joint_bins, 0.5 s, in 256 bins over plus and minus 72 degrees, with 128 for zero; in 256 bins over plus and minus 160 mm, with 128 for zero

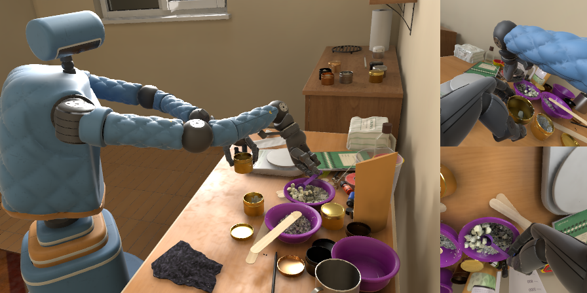R joints 92 30 -72 48 33 -85 -65, 743 -489 86, 9 -96 -27, 31 28 -91, 0, tips 17 40 123, 24 53 124, 6 53 124, -14 42 56. L joints 88 -15 -88 61 41 -27 103, 580 -332 105, -19 -81 -55, -97 23 0, 53, tips 16 -10 124, 27 -80 124, 6 -78 124, -14 -43 57. Torso joints 155. Camera 119 -1286 667, 34 84 -43, 91 -41 -9

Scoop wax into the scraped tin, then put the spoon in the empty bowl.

131 136 118 153 132 121 105 0 128 128 128 128 128 128 128 128 128 128 128 128 128 128 128 128 128 128 128 100 128 128 128 128 128 128 128 128 128 128 128 128 128
